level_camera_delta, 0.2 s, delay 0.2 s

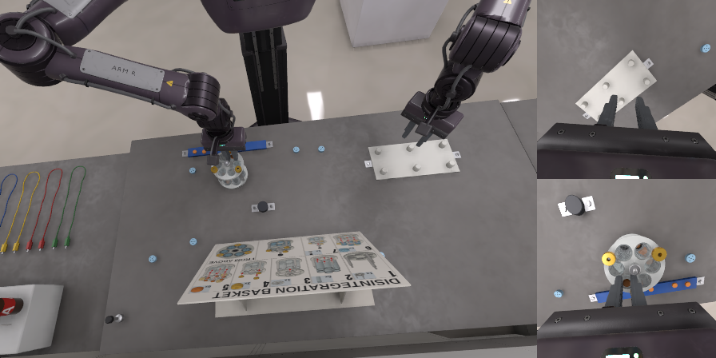R -169 695 376, 0 100 0, -100 0 2, 12. L 328 634 377, 0 100 0, -74 0 67, 30. Base. Camera 790, -8 92 39, 100 9 0

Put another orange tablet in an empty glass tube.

R500499500500500500515 L500500500 B500500500
